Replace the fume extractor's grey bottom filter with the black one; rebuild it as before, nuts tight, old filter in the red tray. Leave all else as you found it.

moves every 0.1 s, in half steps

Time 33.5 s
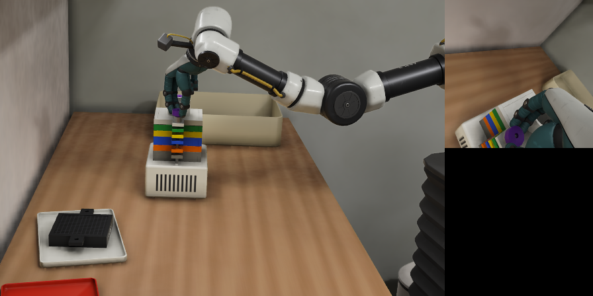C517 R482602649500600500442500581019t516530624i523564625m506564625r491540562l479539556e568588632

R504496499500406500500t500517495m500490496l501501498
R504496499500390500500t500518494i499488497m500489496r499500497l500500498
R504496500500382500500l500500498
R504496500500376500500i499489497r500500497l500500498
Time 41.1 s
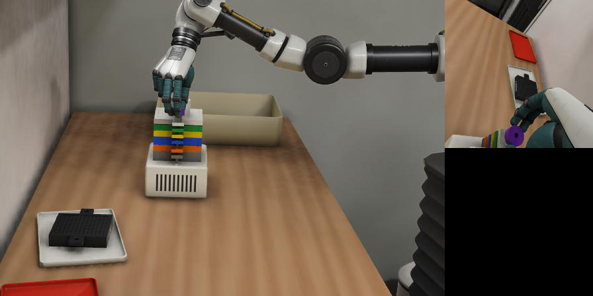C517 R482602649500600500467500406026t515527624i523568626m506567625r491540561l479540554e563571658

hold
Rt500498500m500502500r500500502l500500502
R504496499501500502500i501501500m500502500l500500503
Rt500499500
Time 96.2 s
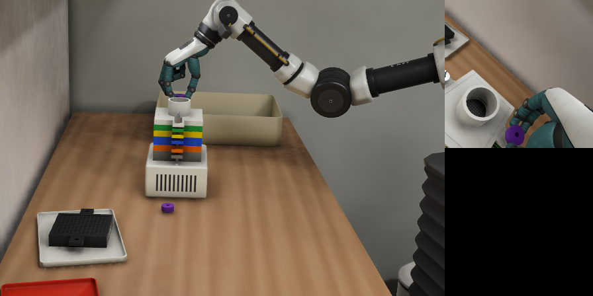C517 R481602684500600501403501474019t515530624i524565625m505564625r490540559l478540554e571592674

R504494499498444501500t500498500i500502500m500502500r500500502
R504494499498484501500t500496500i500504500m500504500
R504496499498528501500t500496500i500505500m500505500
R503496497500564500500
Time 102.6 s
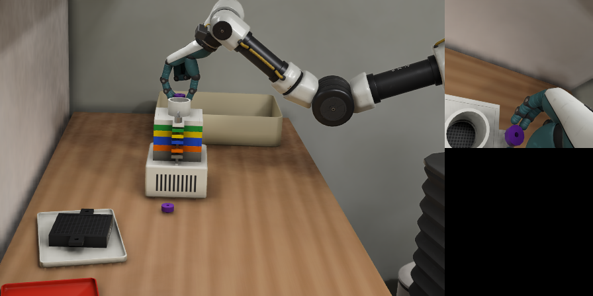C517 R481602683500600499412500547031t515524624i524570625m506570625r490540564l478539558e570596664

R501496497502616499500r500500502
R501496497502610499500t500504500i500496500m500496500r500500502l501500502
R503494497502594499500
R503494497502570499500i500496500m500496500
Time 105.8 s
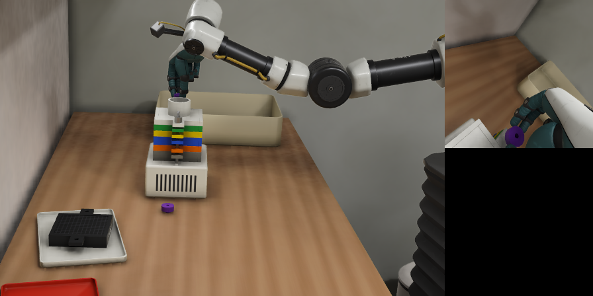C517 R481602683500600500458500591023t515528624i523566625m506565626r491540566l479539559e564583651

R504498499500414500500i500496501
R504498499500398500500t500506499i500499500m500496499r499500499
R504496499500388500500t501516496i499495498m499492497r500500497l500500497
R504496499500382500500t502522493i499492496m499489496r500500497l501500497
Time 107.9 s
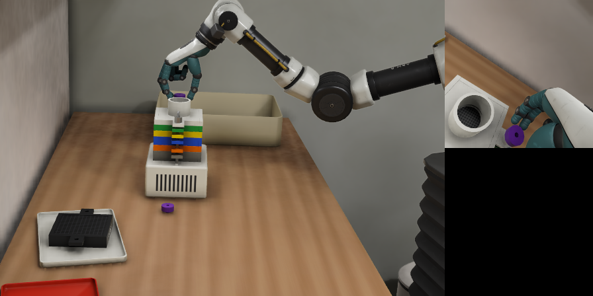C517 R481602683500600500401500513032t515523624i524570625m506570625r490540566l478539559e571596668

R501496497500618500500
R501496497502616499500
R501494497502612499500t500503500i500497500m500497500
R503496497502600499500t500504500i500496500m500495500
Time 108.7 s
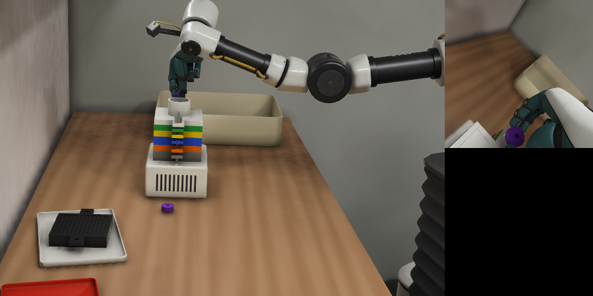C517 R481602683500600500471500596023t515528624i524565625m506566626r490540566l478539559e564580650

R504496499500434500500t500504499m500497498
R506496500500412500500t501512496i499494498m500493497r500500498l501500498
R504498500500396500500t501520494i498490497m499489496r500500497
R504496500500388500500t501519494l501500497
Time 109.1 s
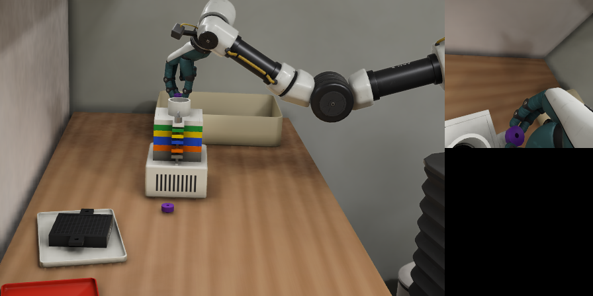C517 R481602683500600500425500566019t516530624i524563625m506564625r490540565l479539558e568593657

R504496500500384500500t500519494i499490497m500490496r500500497
R504496500500382500500t500519494i499490497m500490496r500500497l500500498
R503496501500382500500r500500497l500500498
R503496501500392500500t500510497i499495498m499495498r500500499l500500499
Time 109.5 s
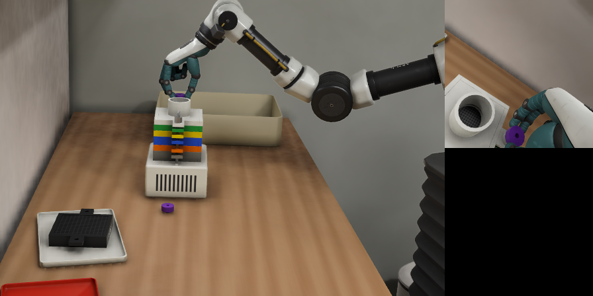C517 R481602683501600501400501492019t516530624i524563625m506564625r491540561l479540555e571594671

R503496501498410501500t500501500i499500500m499500500r500500502l500500501
R504496499498444501500t500498500i499503500m500502500r500500502
R504496499498484501500t500496500i500504500m500504500
R504496499498528501500t500496500i500504500m500505500
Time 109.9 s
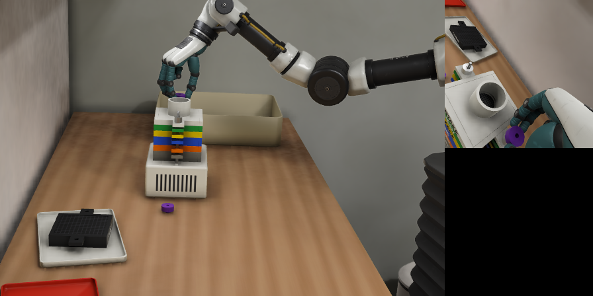C517 R481602683500600501412500452024t517527624i523566625m506566625r491539563l479540556e570587676

R504496499500566500500
R503496497500592500500t499498500i500503500r500500502l500500501
R502496495500608500500l500500502
R502496495500616500500t499499500i500502500
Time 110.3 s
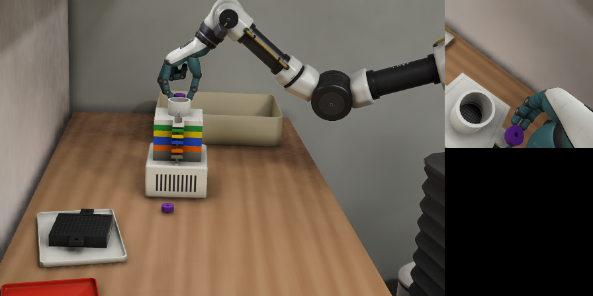C517 R481602684500600500400500506031t516524624i524570625m506570625r491539564l479540557e571595670

R503496497500618500500t499499500r499501501l500500502
R501496497500616500500r499501501
R501496497502614499500r500501501
R503494497502606499500t500504500i500496500m501495500r500500501
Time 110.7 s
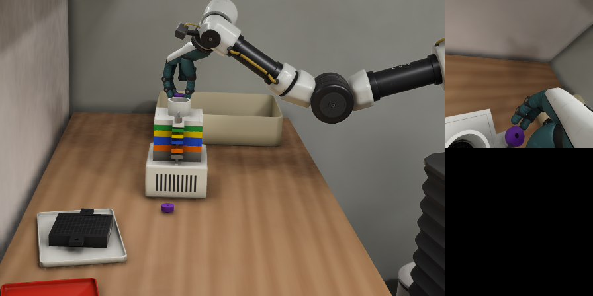C517 R481602683500600499434501575032t515524624i524570625m506570625r490540565l478540559e567591655

R503494497503590501500
R504494499503560501500t500504500i500495500m500495500
R504494499502520499500t500504500i500495500m500496500
R504496499500480500500
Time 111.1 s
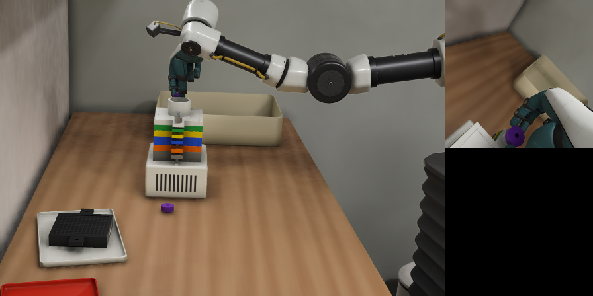C517 R481602683500600500471500596023t515527624i524565625m506565626r490540566l478540559e564580650

R504496499500446500500i500499499m500498499
R504498500500422500500t501511497i499496498m500495497r500501498l501500498
R504496500500402500500t501519494i499493498m499491496r500500497
R504496500500390500500t501520493i499492498m499490496l501500497
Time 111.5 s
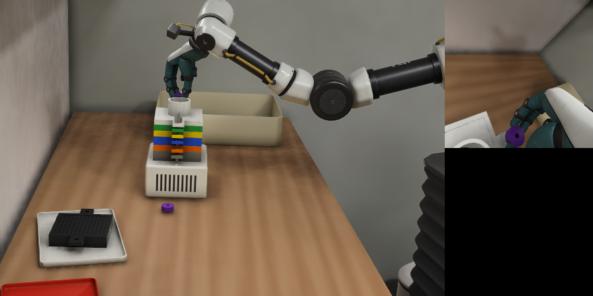C517 R481602683500600500437500578021t516529624i523564625m506564625r490540565l479540558e568592656

R504494500500382500500t501520493i499491497m499489496r500500497
R504496500500382500500t501519494i499491497r500500497l500500498
R503496501500384500500l500500498
R503496501500388500500r500500497l500500498
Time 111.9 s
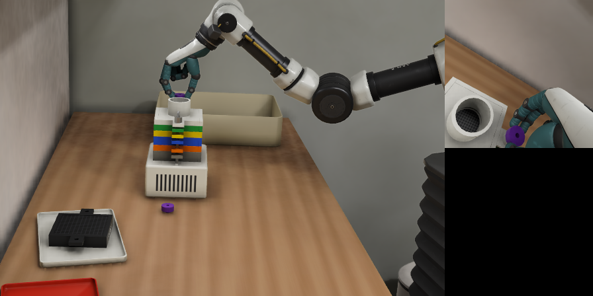C517 R481602683501600501400501501019t516530624i524563625m506564625r490540561l479540555e571595670

R503494501498402501500
R502494499498424501500r500501497l500501498
R502492499498458501500
R504488499
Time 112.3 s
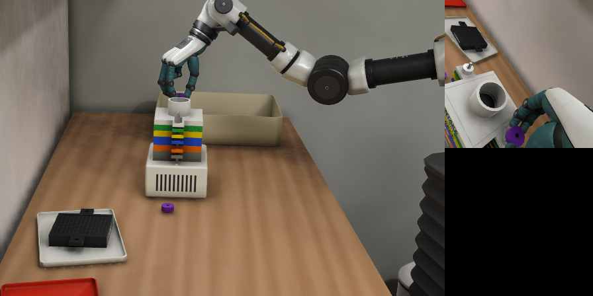C517 R481602683500600501414500450019t516530624i524563625m506564625r490541558l478540553e569586676

Rt500519494r500501498l500501498
hold
hold
R504474499i498492498r499502499
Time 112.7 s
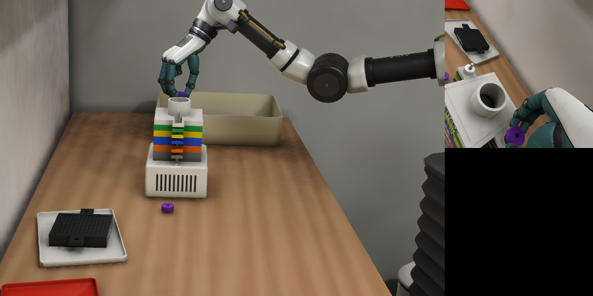C517 R481601684500600500414500449019t516530624i524563625m506564625r490541556l478541551e569585676

R504452500t500518494m500490496
R510438505500504500500t500517494
R518446508500510500500t500516495i499493498m500491497
R530470516500522500500
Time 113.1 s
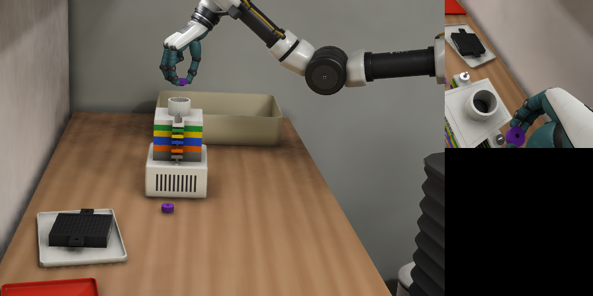C517 R482591685500600500413500451019t515529624i523563625m506564625r490543556l478542551e568581676

R539496524500532500500
R542514527500538500500
R542522527500538500500
R547540529500538500500
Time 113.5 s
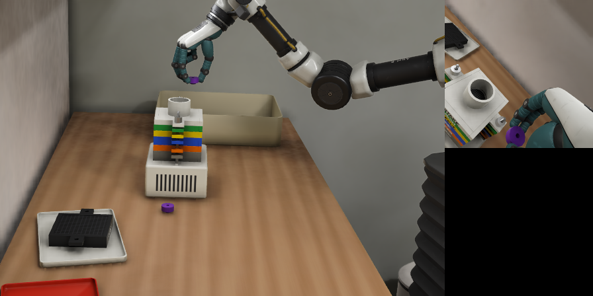C517 R489593690500600500404500474019t515530624i523563625m506564625r490543556l478542551e574592683

R551558532500538500500
R549578533500536500500
R543588528500534500500
R540598525499530498500
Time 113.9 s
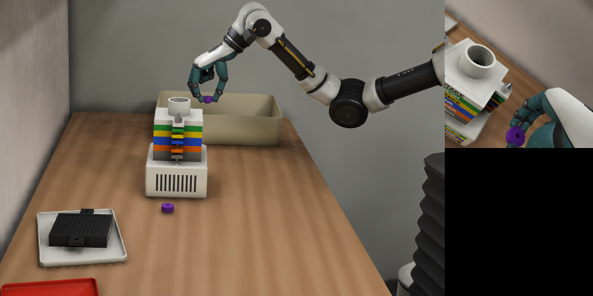C517 R498608696499600500400499498019t515530624i523563625m506564625r490543556l478542551e588606694

R536598522499530498500
R536600522500528500500
R536600522501528502500
R536600522500528500500
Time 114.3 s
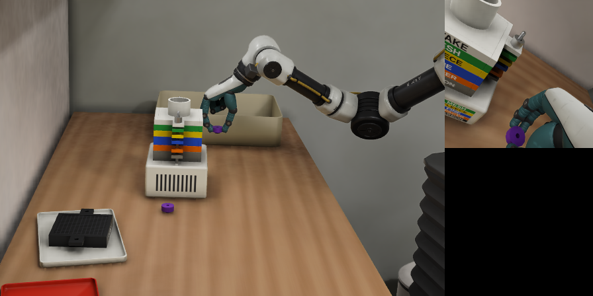C517 R505629701500600500402500518019t515530624i523563625m506564625r490543556l478542551e603614701

R531596520500528500500t501515496
R522584513500518500500
R512564504
R504544500
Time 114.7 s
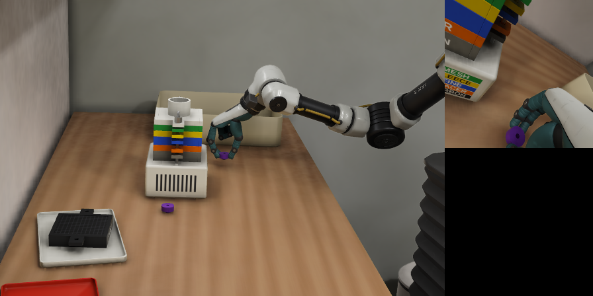C517 R510644704500600500405500531019t515529624i523563625m506564625r490543556l478542551e611620701

R502528499
R502514499
hold
hold
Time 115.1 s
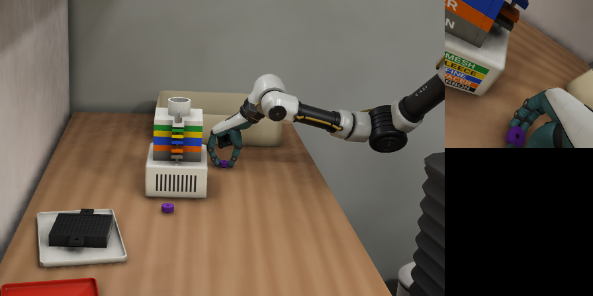C517 R510650704500600500405500531019t515529624i523563625m506564625r490543556l478542551e612621699

Rt501512497i499496499m500493497
R501496497t500504499i500498500m500498499
Rt500499500i500501500m500501500
R501492497t500497500i500503500m500503500
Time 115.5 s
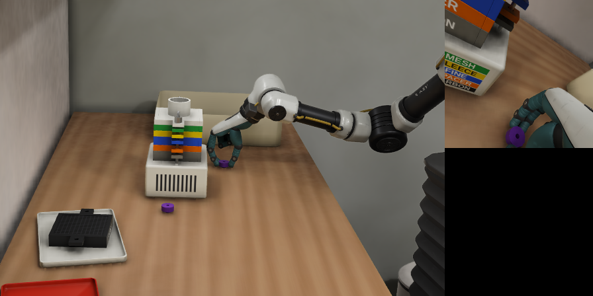C517 R510650704500600500405500531022t514528624i524564625m506565626r490543556l478542551e612622699

R501472497t500495500i500505500m500505500
R499446496t500499500i500502500m500502500r500499502l500499501
R489418489i500501500m500501500r500498504l500499504
R480404482r500499503l500499503
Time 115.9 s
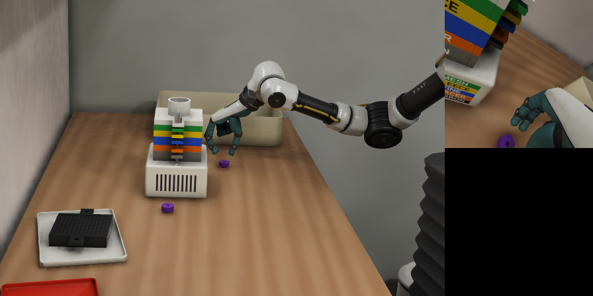C517 R508639703500600500405500531027t515526624i523567625m506568625r490541558l478540553e609619700

R468392474i500501500r500499506l501499506
R463390471500498500500l501499504
R460388468r500499505l501499504
R462388467502496499500
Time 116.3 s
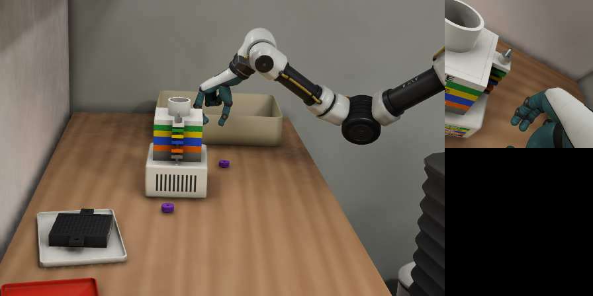C517 R500618698500600500405500530027t515526624i523568625m506568625r490541564l479539558e594614692

R462390467r500500502
R457394467500498500500l500500501
R445414457500498500500r500500501
R432438447500496500500
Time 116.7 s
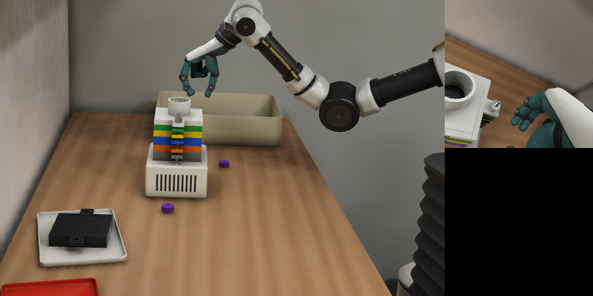C517 R490600691500600500404500528027t515526624i523568625m506568625r490541566l478539559e577603677

R432464447
R447482456501496502500
R471496475
R490496491
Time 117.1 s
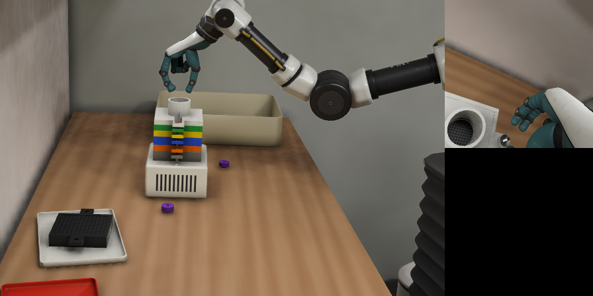C517 R481597683500600500403500526027t515526624i523568625m506568625r490540566l478539560e569593666

hold
hold
hold
R504516499
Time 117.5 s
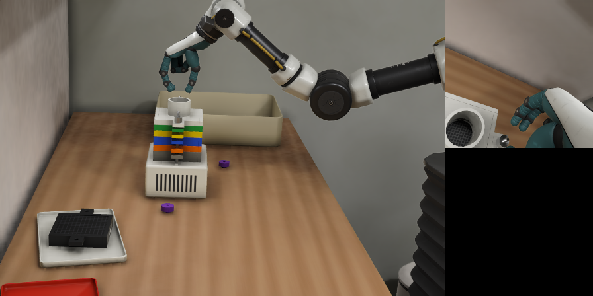C517 R481597684500600500403500526027t515526624i523568625m506568625r490540566l478539560e569593665

R504534499
R504544500
R502536499
R502522499
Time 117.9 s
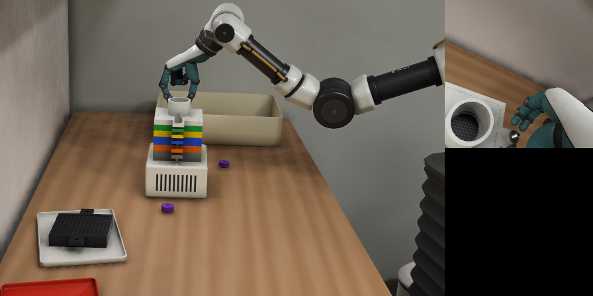C517 R481606684500600500403500526027t515526624i523568625m506568625r490540566l478539560e571598666

hold
hold
Rt500505500i500495500m500494500
Rt500511500i500489500m500488500
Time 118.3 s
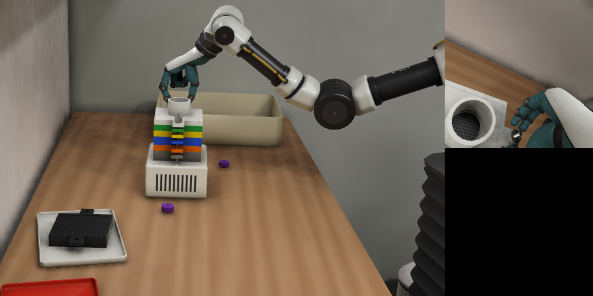C517 R481606684500600500403500526022t515528624i524566625m506565626r490540566l478539560e572599666

Ri500489500
Rt501503499i500500499m500499498
Rt502505498i499502499m500498497r500500498l501500498
Rt502509496i499501498m500496496r500500497
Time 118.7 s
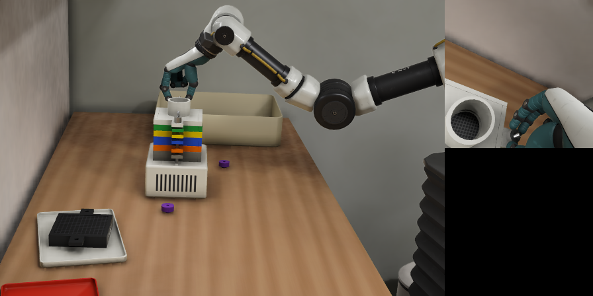C517 R481606684500600500403500526015t515533624i523562625m506564625r490540565l479539559e572599667

R503492497t501508497l501501497
R503474497t501509498i500496500m500493498r500500497
R503450497t501508498r500500497l501501498
R503430497i500496500l500500498
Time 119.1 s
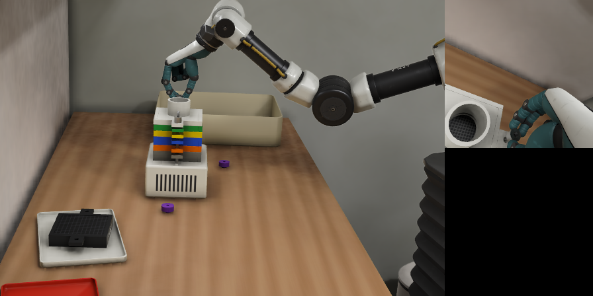C517 R481601684500600500403500526011t514535623i524561625m506559624r490540561l479540556e571597666

R504426500t502509497i499495498m500497499r500500497l500500498
R515442516500502500500t501505499i499495499m500498500l500500498
R530470533r500501497l500501498
R543516550500502500500i499495499l500501498
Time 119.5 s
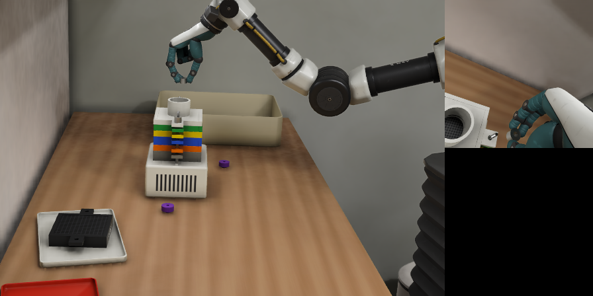C517 R484592688500600500404500527011t514534624i523561626m506558625r490541558l478541553e569591668

R547554557500502500500t501506499l500501498
R547576557
R545580551500502500500r500501499
R545582549
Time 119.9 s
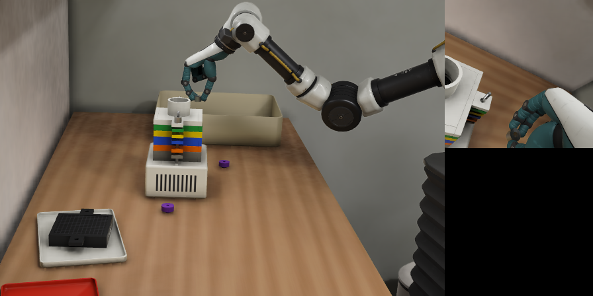C517 R493608699500600500404500528010t514534624i523561625m506558625r490542557l478541552e580604682

R545582549500504500500
R543582552
R543582552
R543584552500502500500
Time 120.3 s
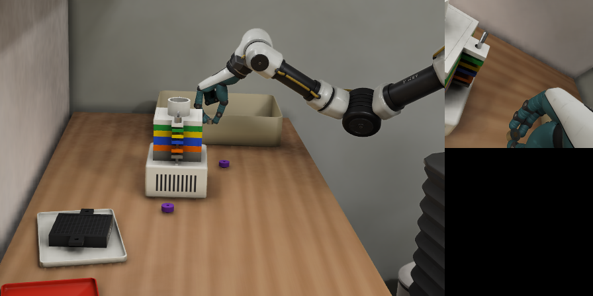C517 R501625710500600500404500529010t514534624i523561625m506558625r490542557l478541552e595611697

R545584551
R543584550500502500500
R538582543500502500500
R526574529
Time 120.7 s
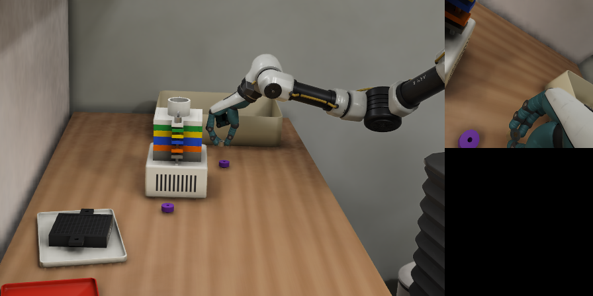C517 R509642719500600500405500531010t514534624i523561625m506558625r490542557l478541552e610611709

R513560512
R505542502
R502530499
R502514499
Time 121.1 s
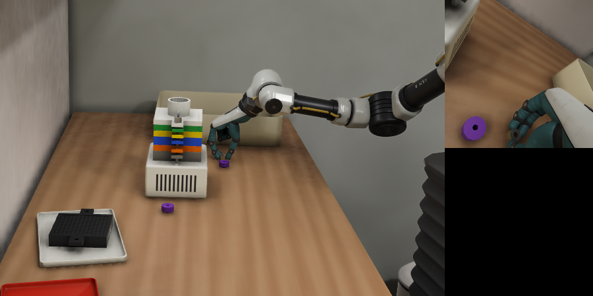C517 R509650720500600500405500531010t514534624i523561625m506558625r490542557l478541552e613614708

hold
Rt502507498i499494498m500497499r500501499
Rt502508498i499493498
Rt502509497i499493497m499496498
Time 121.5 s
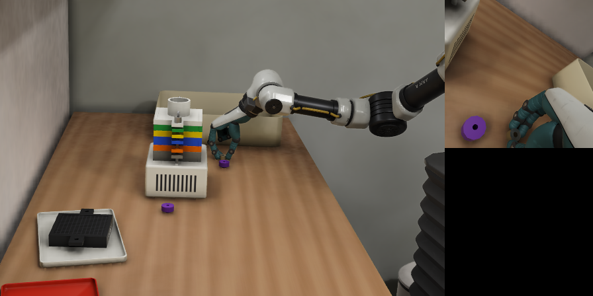C517 R509650720500600500405500531010t515534624i523561625m507558625r490543556l478541551e613614708

Rt501505499i500496499m500498499
R501500497t499500500i500501500m500501500r500499500
R501498497t500498500i500503500m501503500
Rt500496500i499505500m500505500
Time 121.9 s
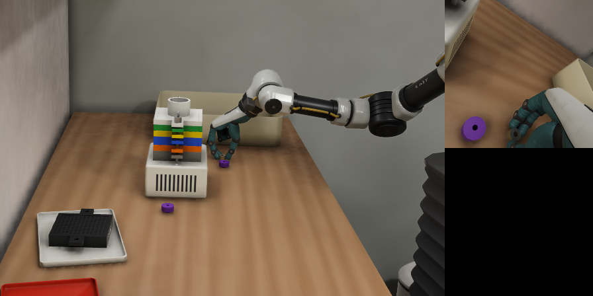C517 R509650720500600500405500531013t514534624i524563625m507560624r490542556l478541551e613614708

R503486497t500492500i500507500m500509500r500499502l500499501
R502462495t500490500i500507500m500509501r500499504l500499504
R498432484500498500500t500493500i500503500m500505501l500499503
R488412464500492500500t501498500r500499506l501499506
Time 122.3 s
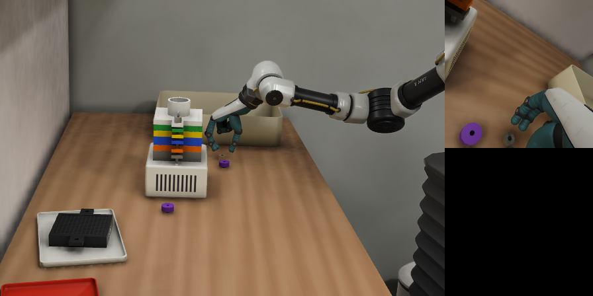C517 R509643718500600500405500530029t514525624i523569625m507568625r490541560l478540555e612612709

R481404445500486500500i500499500l501499504
R477402434500482500500r500500504l501499504
R475402428500480500500r500500502
R474402426500480500500r500500502
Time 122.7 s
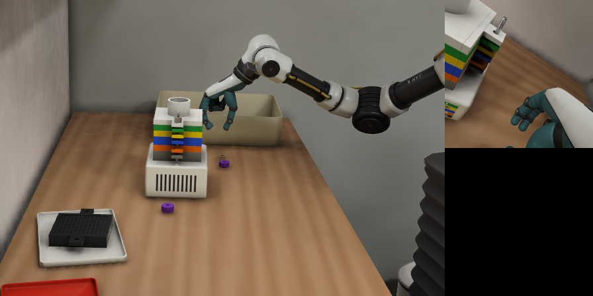C517 R504626707500600500402500520028t515525624i524568625m507568625r490540565l479539559e602611704

R476402426500482500500
R477402428500482500500
R477402428500482500500
R474404426500480500500
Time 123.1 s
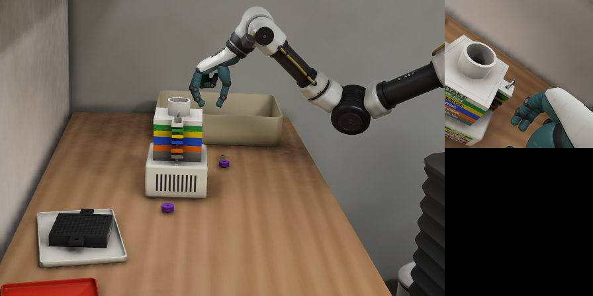C517 R499608693500600500400500507028t515525624i524568625m507568625r490540566l479539559e587608690

R471412419500480500500
R470424411500478500500
R466444400500476500500
R464468394500472500500
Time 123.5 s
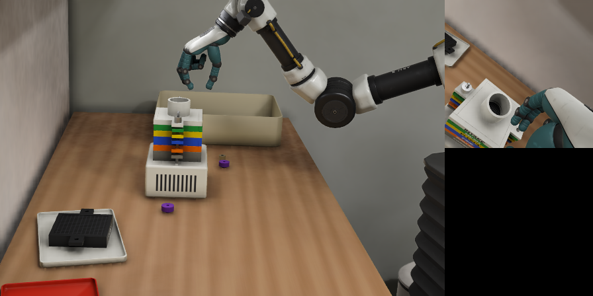C517 R491593674500600500401500490028t515525624i524568625m507568625r490540566l479539559e573599672

R460492389500470500500
R460508389501470502500
R464520400501474502500
R474524422501482502500
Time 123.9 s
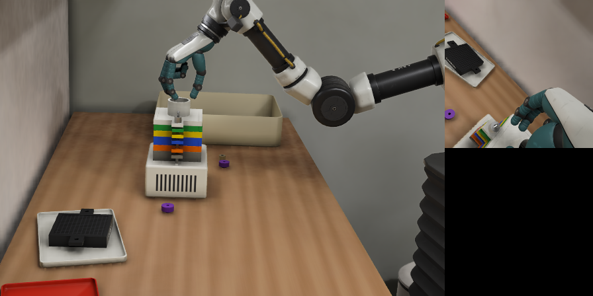C517 R483595653500600500404500471028t515525624i524568625m507568625r490540566l479539559e568595656

R485522450500488500500
hold
R500500496
hold
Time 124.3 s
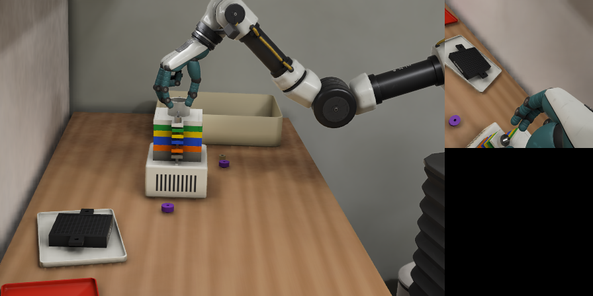C517 R482598649500600500405501467028t515525624i524568625m507568625r490540566l479539559e568594652

hold
R504514499
R502530499501498502500
R502540499
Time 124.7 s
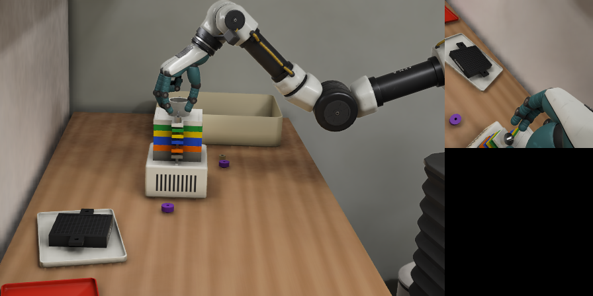C517 R482602649500600500406500467028t515525624i524568625m507568625r490540566l479539559e569596652

R502536499
R504522499
hold
hold
Rt500505500i500495500m500494500
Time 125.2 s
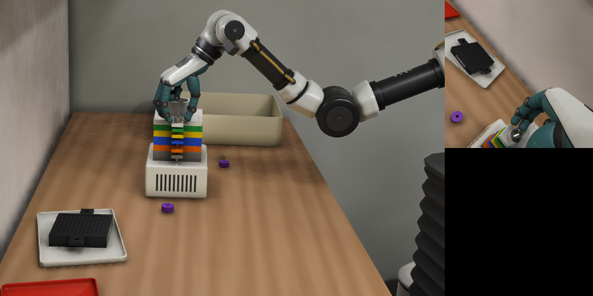C517 R482606649500600500406500467028t515525624i524568625m507568625r490540566l479539559e571600653

Rt500511500i500489500m500488500
Rt500511500i500489500
Rt500503500i500495500m500494500
Rm500498499
